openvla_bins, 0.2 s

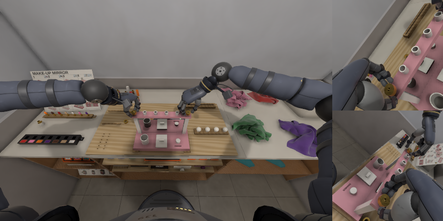R 110 6 547, 0 67 74, -99 10 -10, 27, tips 15 26 124, 24 68 125, 6 68 125, -10 40 65, -21 39 58. L -161 7 548, -1 67 74, -44 66 -60, 28, tips 15 -26 124, 24 -68 125, 6 -68 125, -10 -41 66, -21 -39 60. Base. Head 0 48. Camera 1455, 0 -67 -74

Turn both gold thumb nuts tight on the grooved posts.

128 129 128 128 80 74 73 128 128 128 128 128 128 128 128 128 128 128 129 128 128 128 128 128 128 129 79 74 73 128 128 128 128 128 128 128 128 128 128 128 128 128 128 128 128 128 128 128 128
